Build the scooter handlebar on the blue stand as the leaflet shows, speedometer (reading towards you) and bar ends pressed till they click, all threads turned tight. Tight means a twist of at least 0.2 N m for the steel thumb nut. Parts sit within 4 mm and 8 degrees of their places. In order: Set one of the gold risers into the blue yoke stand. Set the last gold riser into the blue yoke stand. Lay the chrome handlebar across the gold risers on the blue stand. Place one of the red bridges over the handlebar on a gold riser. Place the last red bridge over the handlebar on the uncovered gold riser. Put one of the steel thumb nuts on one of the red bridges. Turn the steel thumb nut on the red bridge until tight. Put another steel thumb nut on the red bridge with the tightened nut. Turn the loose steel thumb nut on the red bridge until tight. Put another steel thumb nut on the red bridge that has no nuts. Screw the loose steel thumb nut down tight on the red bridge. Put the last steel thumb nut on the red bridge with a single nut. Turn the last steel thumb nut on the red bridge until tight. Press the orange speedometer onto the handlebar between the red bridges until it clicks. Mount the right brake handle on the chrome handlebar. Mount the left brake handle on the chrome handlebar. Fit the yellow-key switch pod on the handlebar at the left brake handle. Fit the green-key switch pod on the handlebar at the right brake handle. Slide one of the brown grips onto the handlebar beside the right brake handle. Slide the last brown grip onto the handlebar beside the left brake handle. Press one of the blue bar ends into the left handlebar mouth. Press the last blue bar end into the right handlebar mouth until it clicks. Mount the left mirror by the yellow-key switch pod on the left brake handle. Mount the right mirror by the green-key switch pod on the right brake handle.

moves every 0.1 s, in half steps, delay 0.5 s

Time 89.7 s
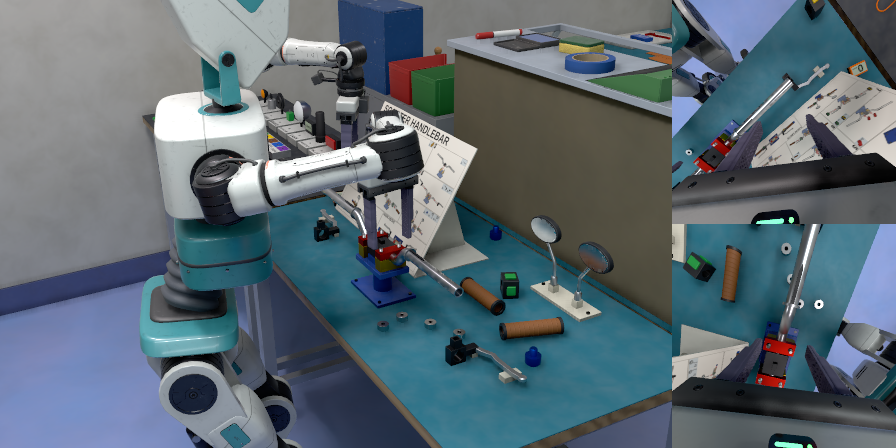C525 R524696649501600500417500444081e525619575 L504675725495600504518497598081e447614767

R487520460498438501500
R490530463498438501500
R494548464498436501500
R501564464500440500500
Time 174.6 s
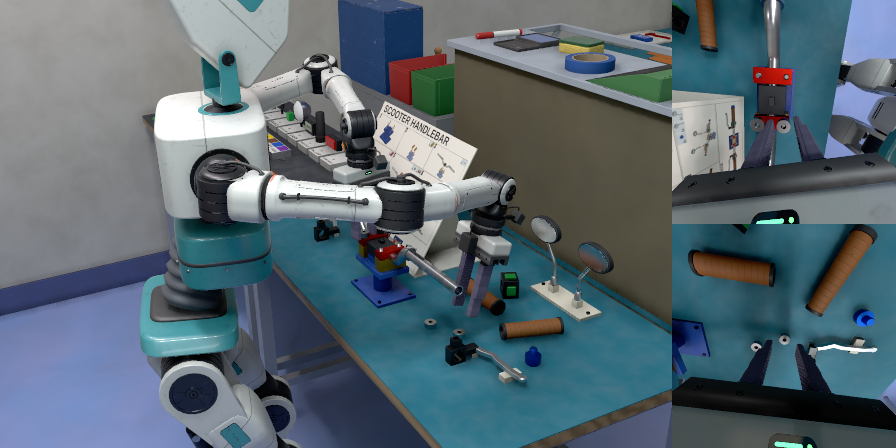C525 R561719610477597490543500410043e525638564 L510702670500600500420500440038e488623741

R489546493 L495426544503470501500e465462528
R492536496 L489438569503454503500e450462540
R495522497500500500460 L486454587504442505500
R497510499500500500460 L485468595504436507500
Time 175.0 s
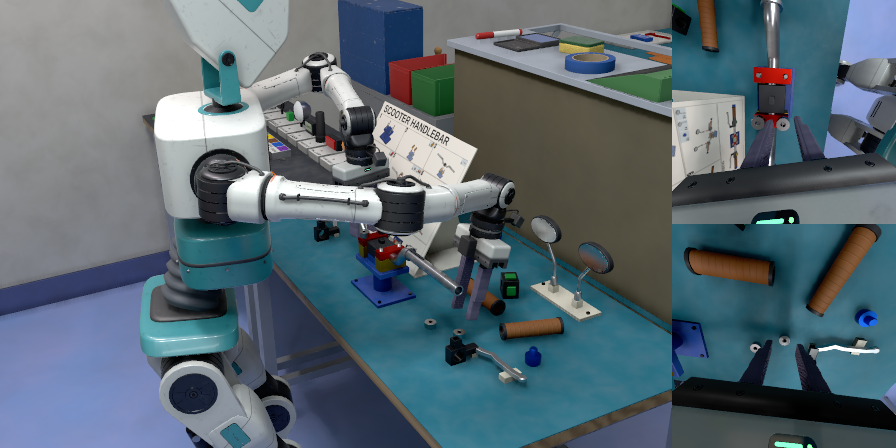C525 R560721610477597489543500410043e525640564 L510699670500600500420500440038e488622741

R500502500500500500460 L480480599503436508500
L476488600503436508500
R500498500500500500470 L474494599503436508500
L469498597503438508500e421514541
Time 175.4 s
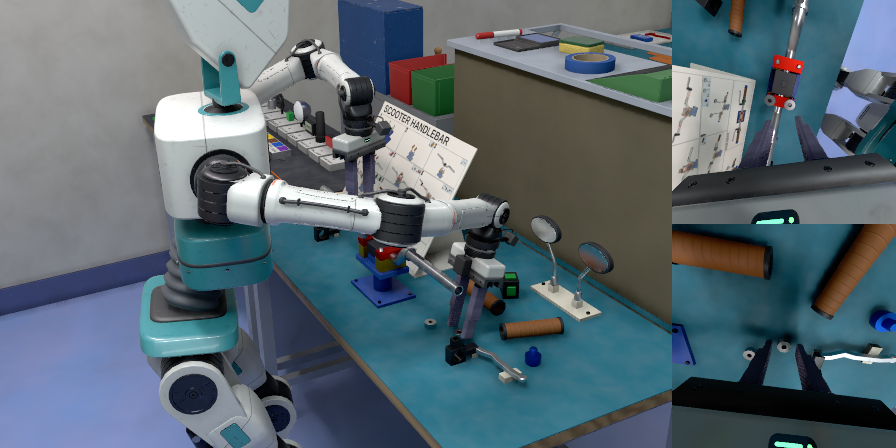C525 R558732609477597489544500410043e525645563 L509682682498600501441500420061e476613751

L464500594503440508500
L461500593500442506500
L461504591500444506500
L458506590500444506500
